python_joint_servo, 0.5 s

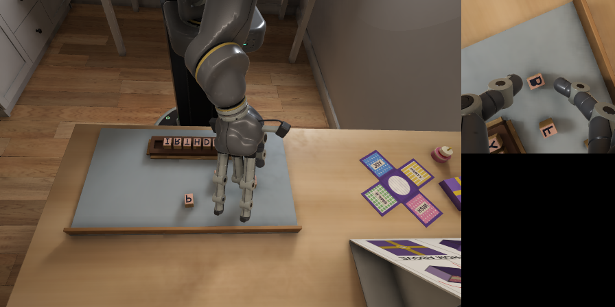R joints -28 26 -43 125 52 47 -35, 561 10 880, 28 28 -92, 76 -65 3, 40, tips 0 -33 176, 30 122 159, 0 31 179, -30 124 157. Torso joints 696. Camera 824 -160 1406, -51 20 -84, 27 96 7
arm.servo_j([-0.494, 0.453, -0.744, 2.174, 0.913, 0.825, -0.605])
arm.gripper.move(0.040)
arm.move_thumb(0.000, -0.033, 0.176)
arm.move_index(0.030, 0.122, 0.159)
arm.move_middle(0.000, 0.031, 0.179)
arm.move_ring(-0.030, 0.124, 0.157)
torso.move(0.696)

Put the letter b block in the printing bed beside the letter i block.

arm.servo_j([-0.426, 0.523, -0.673, 2.183, 1.044, 0.801, -0.724])
arm.gripper.move(0.027)
arm.move_thumb(0.000, -0.024, 0.176)
arm.move_index(0.030, 0.126, 0.156)
arm.move_middle(0.000, 0.021, 0.179)
arm.move_ring(-0.030, 0.123, 0.157)
